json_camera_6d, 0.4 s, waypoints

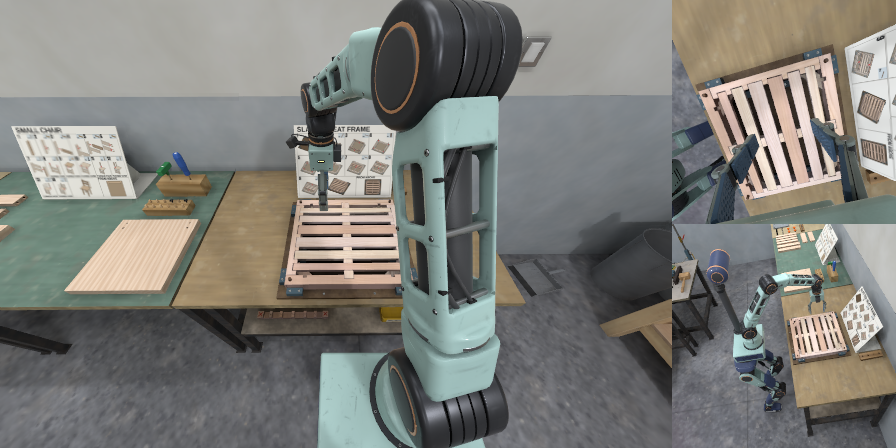R -37 -92 704, 0 66 75, -1 -75 66, 90. Base. Head 0 49. Camera 687, 0 -66 -75
{"arm": {"position": [-0.037, -0.092, 0.704], "rotation": [-1.000, 0.005, -0.003, -0.006, -0.754, 0.657], "gripper": 0.090}, "base": [0.000, 0.000, 0.000], "head": [-0.001, 0.851]}

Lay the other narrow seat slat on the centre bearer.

{"done": true}
